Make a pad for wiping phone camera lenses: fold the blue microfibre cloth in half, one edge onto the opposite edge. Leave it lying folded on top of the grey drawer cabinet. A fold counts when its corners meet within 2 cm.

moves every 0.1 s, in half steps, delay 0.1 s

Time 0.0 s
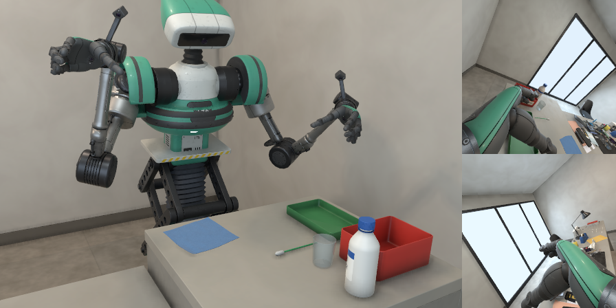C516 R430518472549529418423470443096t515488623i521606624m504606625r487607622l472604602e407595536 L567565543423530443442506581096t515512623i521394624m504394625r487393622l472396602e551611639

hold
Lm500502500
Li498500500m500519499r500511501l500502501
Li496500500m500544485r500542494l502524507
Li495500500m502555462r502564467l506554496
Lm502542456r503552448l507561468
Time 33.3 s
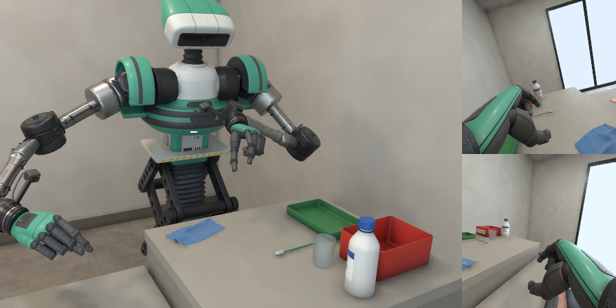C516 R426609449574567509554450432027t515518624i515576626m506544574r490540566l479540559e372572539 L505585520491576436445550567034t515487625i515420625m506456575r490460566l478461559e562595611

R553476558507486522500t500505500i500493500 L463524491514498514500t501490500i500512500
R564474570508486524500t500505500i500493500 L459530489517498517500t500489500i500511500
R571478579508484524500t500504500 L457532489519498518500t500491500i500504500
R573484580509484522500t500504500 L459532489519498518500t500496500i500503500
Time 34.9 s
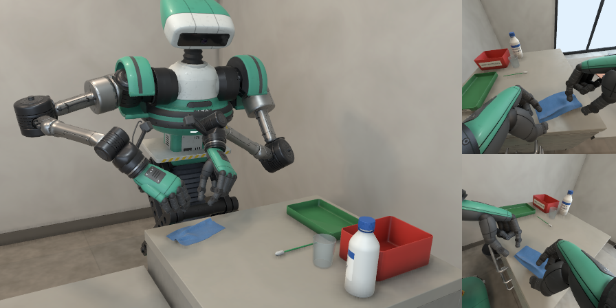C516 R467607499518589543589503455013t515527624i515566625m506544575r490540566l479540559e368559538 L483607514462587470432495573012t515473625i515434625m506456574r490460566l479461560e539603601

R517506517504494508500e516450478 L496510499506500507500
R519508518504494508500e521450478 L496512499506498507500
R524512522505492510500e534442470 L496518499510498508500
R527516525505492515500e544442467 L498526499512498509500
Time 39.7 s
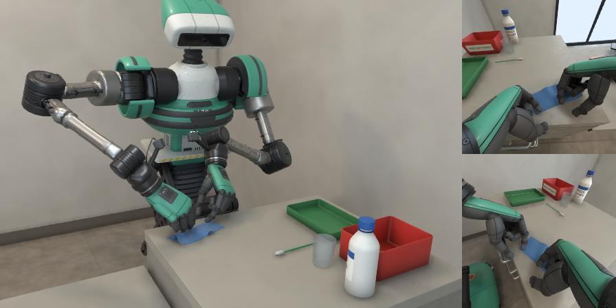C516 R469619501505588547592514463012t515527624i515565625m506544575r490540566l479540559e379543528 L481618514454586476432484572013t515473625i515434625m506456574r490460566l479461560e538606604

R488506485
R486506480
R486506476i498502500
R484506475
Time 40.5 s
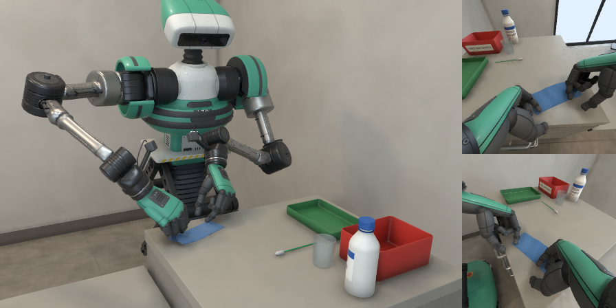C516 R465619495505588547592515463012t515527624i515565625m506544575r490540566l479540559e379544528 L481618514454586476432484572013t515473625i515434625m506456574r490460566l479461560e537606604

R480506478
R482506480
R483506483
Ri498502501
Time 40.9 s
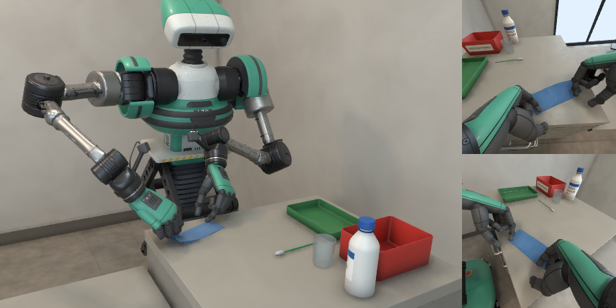C516 R462619492505588547592515463013t515527624i515566625m506544575r490540566l479540559e379544528 L481618514454586476432484572013t515473625i515434625m506456574r490460566l479461560e537606604

hold
hold
Li497489501
R496508494t500498500i499504500 Lt500502500i497486501
R493508491t500493500i499510500 Lt500508500i497480500
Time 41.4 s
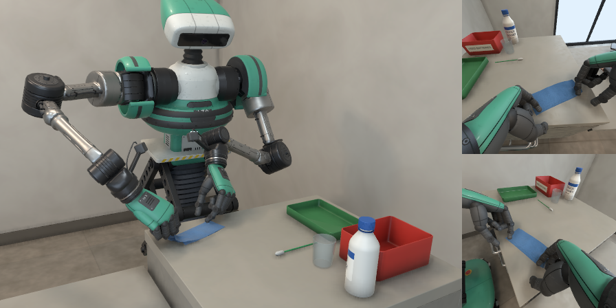C516 R460619491505588547592515463013t515527624i515567626m506544575r490540566l479540559e379544528 L481618514454586476432484572013t515473625i515434625m506456574r490460566l479461560e537606604

R490506488t500491500i499514499 Lt500509500i497476499
R490500488i498514499 L504510499i497476499
R493490491i498511499 L504506499i496479499
R496480494 L505496498
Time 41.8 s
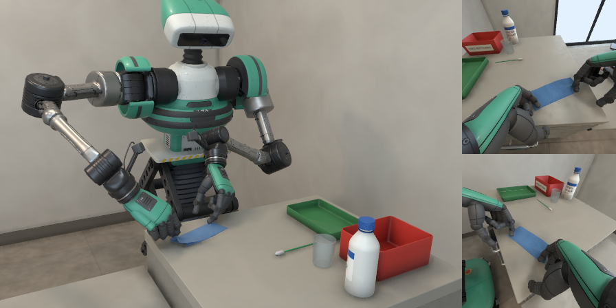C516 R459619489505588547592515463028t515519624i515580625m506544575r490540566l479540559e379544528 L481618514454586476432484572028t515481625i515421625m506456574r490460566l479461560e537606604

R499470496i500499500 L504484499
R496462494i501494501 L505468504i498494500
R492452493499502497500i501493501 L507452509497500497500i501506501
R484448490497504490500 L512446515487500489500i503514501
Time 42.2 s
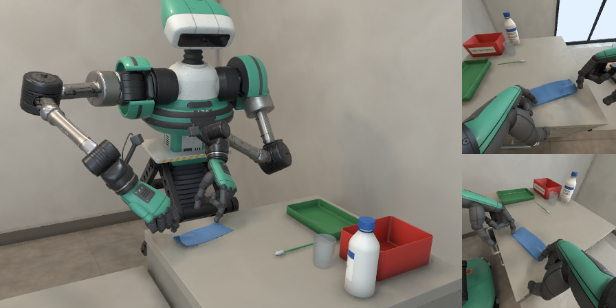C516 R458612488505588547592515463028t515518624i514579625m506544575r490540566l479540559e377543529 L482613514455586477432483571035t515482625i512408624m506456574r490460566l479461560e537605603

R480446484495504483500 L517444519479500482500i503514501
R474446478495506479500 L521446523476500478500e532486501
R472446473493506478500 L525446524476500478500i501504500e537484503
R469450469493506478500 L530450528476500478500
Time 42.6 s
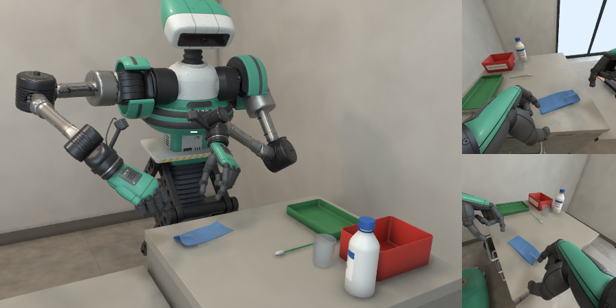C516 R454601484517588544591503459027t515518624i515576626m506544575r490540566l479540559e372543533 L486602518466587464431502572027t515482625i515423626m506456574r490460566l479461560e541603602

R468450465492506480500 L536450530476500478500i500501500
R466452460494506481500 L541452532477500477500
R466452458494506481500 L542452530476500478500
R469460461494504481500 L539460527479500482500
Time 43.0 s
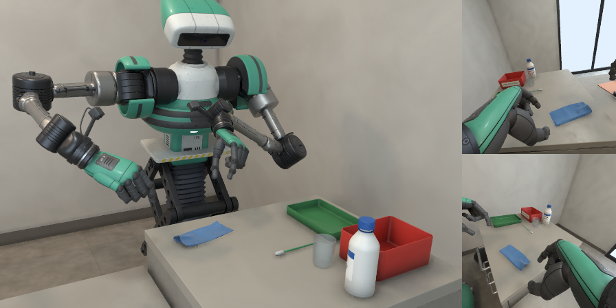C516 R449591476531587539589488455027t515518624i515576626m506544575r490540566l479540559e368543537 L494592524480584450433526570027t515482625i515424625m506456574r490460566l479461560e550601605

R475470470495504485500 L533470521486500486500
R487484483 L519484511493500491500
R496494494 L508494503497500497500
L500500500
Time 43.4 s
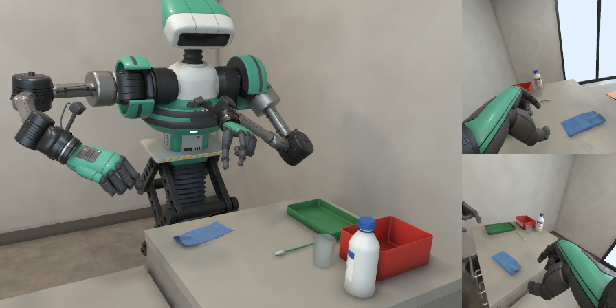C516 R445585471539585535586479454027t515518624i515576626m506544575r490540566l479540559e368544537 L500586527487580442436538567027t515482625i515424625m506456574r490460566l479461560e556599609

R500500500
hold
hold
hold
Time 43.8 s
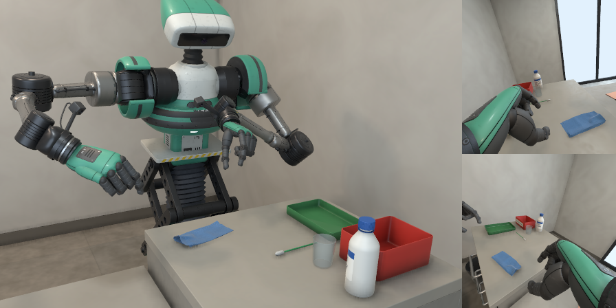C516 R445585471539585536586479454027t515518624i515576626m506544575r490540566l479540559e368544537 L500586527487580442436538567027t515482625i515424625m506456574r490460566l479461560e556599609

hold
hold
hold
hold
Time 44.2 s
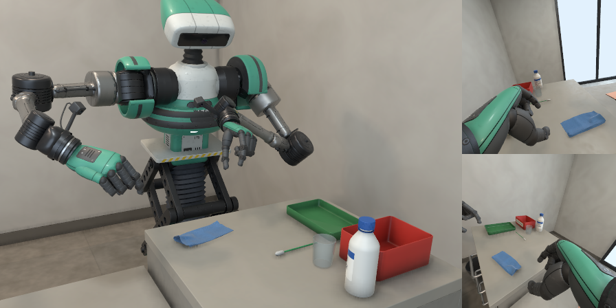C516 R445586471539585536586479454027t515518624i515576626m506544575r490540566l479540559e368544537 L500586527487580442436537567027t515482625i515424625m506456574r490460566l479461560e556599609

done
